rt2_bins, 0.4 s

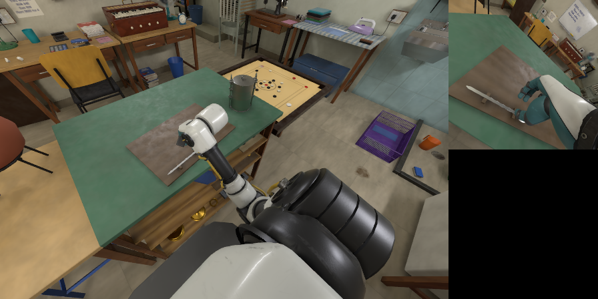R 451 -254 86, 5 0 -100, 99 9 5, 24, tips 15 27 125, 23 66 126, 6 66 125, -10 40 66, -21 39 60. Base. Camera 68 -56 586, 43 -44 -79, -69 -73 3

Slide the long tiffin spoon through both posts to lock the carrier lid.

0 127 130 120 128 128 130 192 128 128 128 128 128 128 128 128 128 128 128 128 128 128 128 128 128 128
